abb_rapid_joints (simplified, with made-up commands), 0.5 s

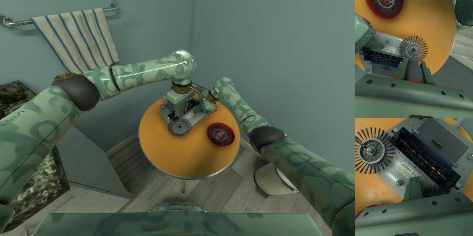R joints 58 10 -31 51 89 -99 -53, 611 -106 811, 3 51 -86, 99 12 11, 0. L joints 90 6 -85 78 119 -112 -27, 500 -17 940, -2 -1 -100, -71 71 0, 32. Torso joints 306. Base. Head 0 52. Camera 152 0 1334, 62 0 -79, 0 -100 0
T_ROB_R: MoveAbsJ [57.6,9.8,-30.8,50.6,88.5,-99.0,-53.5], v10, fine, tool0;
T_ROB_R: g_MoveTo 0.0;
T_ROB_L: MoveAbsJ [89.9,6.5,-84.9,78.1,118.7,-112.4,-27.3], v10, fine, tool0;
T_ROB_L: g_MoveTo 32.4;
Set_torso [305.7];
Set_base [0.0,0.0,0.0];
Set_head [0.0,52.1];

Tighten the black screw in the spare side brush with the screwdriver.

T_ROB_R: MoveAbsJ [57.4,9.5,-30.9,49.5,87.7,-98.0,-54.5], v10, fine, tool0;
T_ROB_R: g_MoveTo 0.1;
T_ROB_L: MoveAbsJ [96.8,6.5,-94.5,77.6,121.0,-101.4,31.1], v80, fine, tool0;
T_ROB_L: g_MoveTo 0.0;
Set_base [0.0,0.1,0.0];
